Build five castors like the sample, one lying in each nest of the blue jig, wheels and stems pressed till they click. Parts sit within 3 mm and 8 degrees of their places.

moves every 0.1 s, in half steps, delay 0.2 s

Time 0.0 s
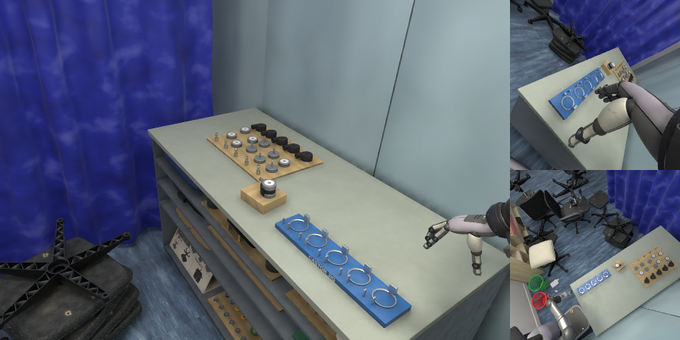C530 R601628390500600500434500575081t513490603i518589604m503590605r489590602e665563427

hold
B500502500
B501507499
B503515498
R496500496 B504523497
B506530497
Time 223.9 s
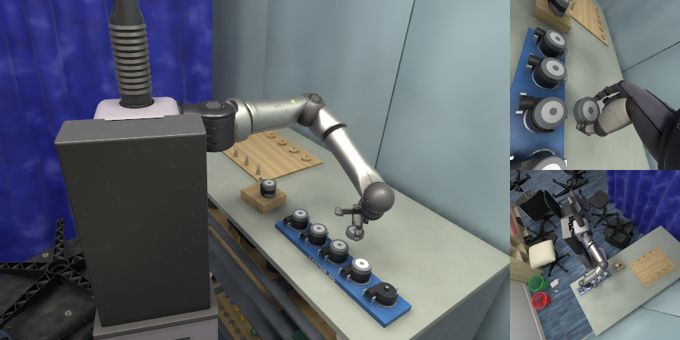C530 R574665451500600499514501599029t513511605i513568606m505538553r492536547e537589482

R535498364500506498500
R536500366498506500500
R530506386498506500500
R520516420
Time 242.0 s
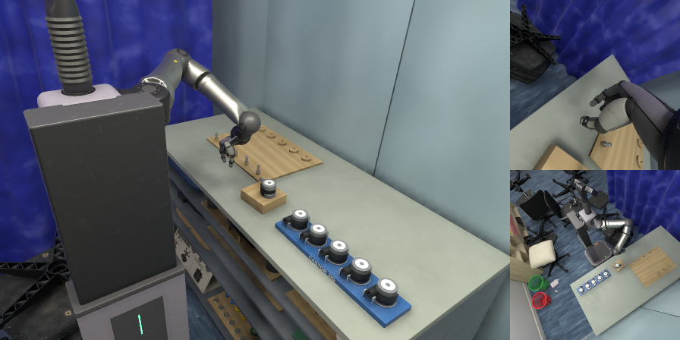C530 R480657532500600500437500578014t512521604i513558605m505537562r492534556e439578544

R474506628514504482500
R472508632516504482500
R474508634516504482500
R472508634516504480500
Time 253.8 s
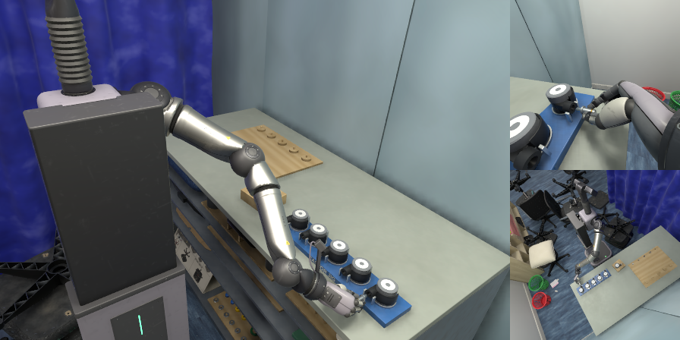C530 R566678405568557545555500417001t513529605i513548606m505537555r491536548e496615461

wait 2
R496498502
R496498504
hold
R496498504
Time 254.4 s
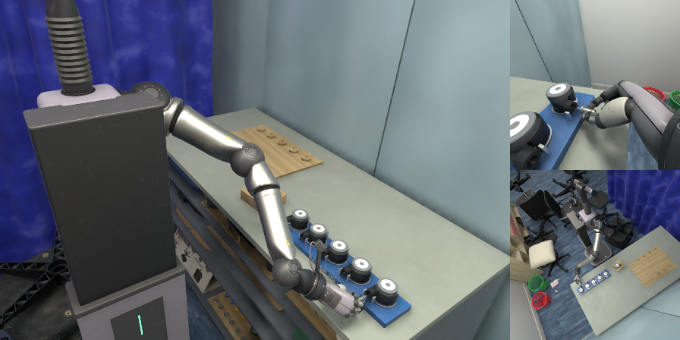C530 R566679405568557545555500417001t513529605i513548606m505537557r491535550e496616461

hold
hold
hold
R500498500
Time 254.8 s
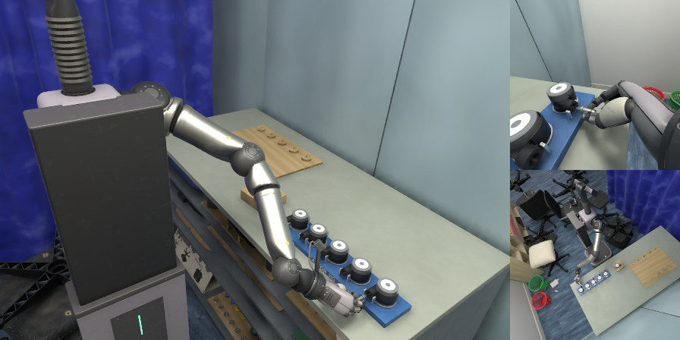C530 R566679406568557545555500417001t513529605i513548606m505537557r491535550e496615462

R504496502
R510496504502498498500
R514496508
R518496510
R520496514
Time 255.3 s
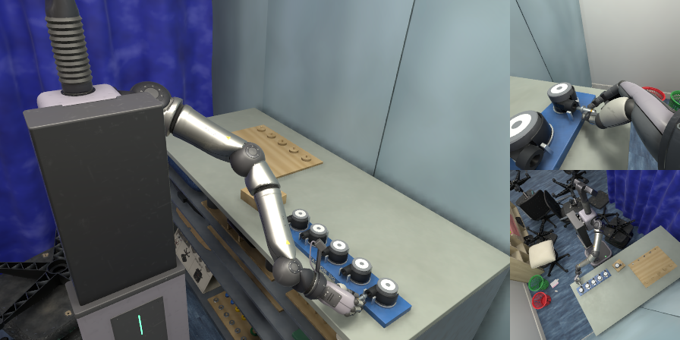C530 R567679406568557545555500417001t513529605i513548606m505537557r491535550e496615461

R520496514
R518496514
R514498510
R510498508
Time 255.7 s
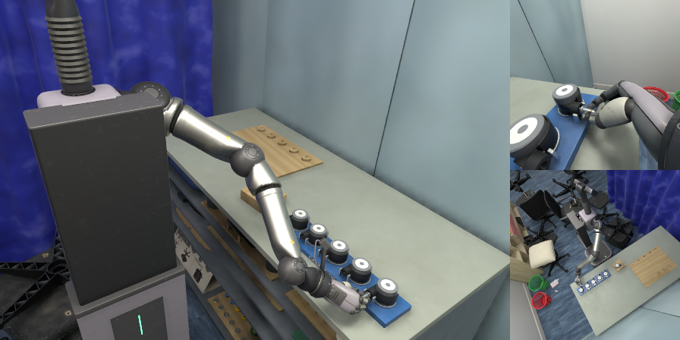C530 R570679408568556546556500417001t513529605i513548606m505537557r491535550e496615461

hold
hold
Rt502507498i501495499
R504498506t502508498i501494499
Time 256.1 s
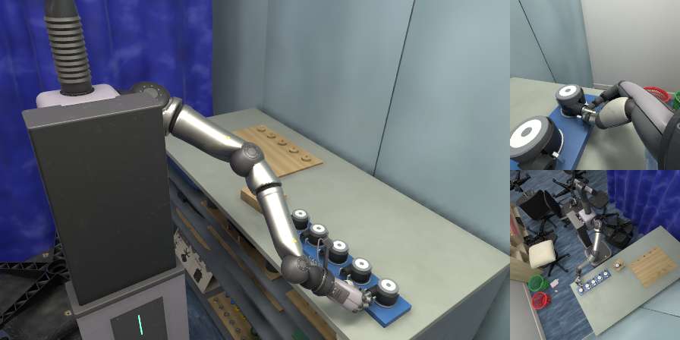C530 R571678408568557546556500417001t512528605i514548605m505537557r491535550e496615461

Rt503509497m500500499r500500499
Ri501493498
R502498504m500500498r500501499
R496500498r500501499
R492500496
R492500496
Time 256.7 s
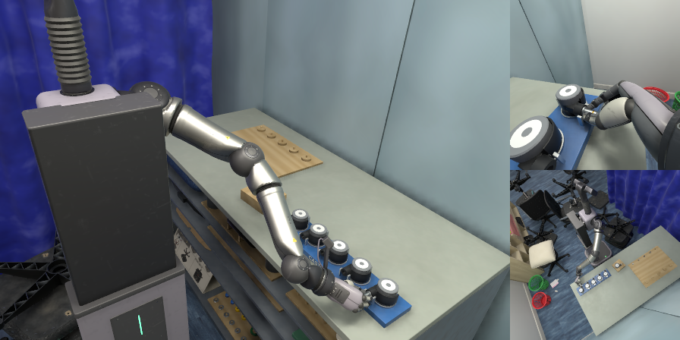C530 R572678408568557546556500417001t512528604i514547606m505537556r491535549e496615461

R492500496
Rt501507498i500496498
R494498498i500497499m500500501r500499501
Rm500500502
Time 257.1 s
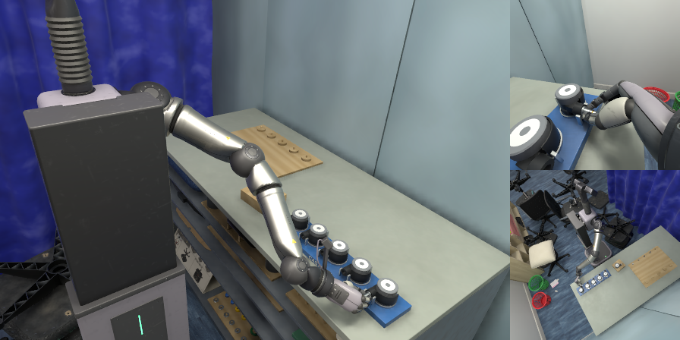C530 R571679408568557546556500417001t513528604i514547606m505537555r491536548e496615461

Rt502506499r500499502
Ri501495498
Rt501504499i500496498
Rt500501500i500499500r500500499
